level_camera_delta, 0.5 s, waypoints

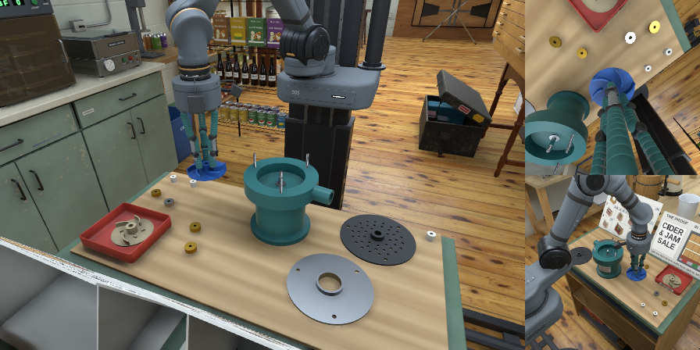R -144 368 668, -1 100 -1, -92 0 38, 22. Base. Camera 1334, -1 52 85, 100 2 0

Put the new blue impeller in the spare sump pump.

R599408454501500499491 B500500500
